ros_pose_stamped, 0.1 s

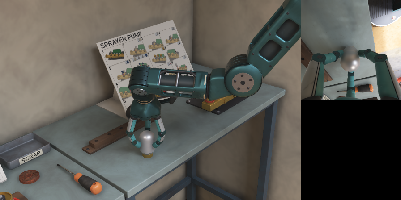R 491 208 55, 0 0 -100, -69 72 0, 42, tips 0 -30 153, 25 15 153, -25 14 153. Base. Camera -317 897 707, 68 -59 -44, -67 -74 -3
pose: {position: {x: 0.4910, y: 0.2084, z: 0.0553}, orientation: {x: -0.375, y: 0.927, z: 0.000, w: 0.000}}
gripper: {position: 0.0423}
thumb: {thumb_x: 0.0000, thumb_y: -0.0304, thumb_z: 0.1528}
index: {index_x: 0.0253, index_y: 0.0146, index_z: 0.1528}
middle: {middle_x: -0.0249, middle_y: 0.0144, middle_z: 0.1528}
base: {forward: 0.0000, left: 0.0000, turn_left: 0.000}

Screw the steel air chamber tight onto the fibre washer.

pose: {position: {x: 0.4910, y: 0.2083, z: 0.0555}, orientation: {x: -0.375, y: 0.927, z: 0.000, w: 0.000}}
gripper: {position: 0.0262}
thumb: {thumb_x: 0.0000, thumb_y: -0.0160, thumb_z: 0.1470}
index: {index_x: 0.0063, index_y: 0.0036, index_z: 0.1438}
middle: {middle_x: -0.0069, middle_y: 0.0044, middle_z: 0.1438}
base: {forward: -0.0001, left: 0.0000, turn_left: 0.000}
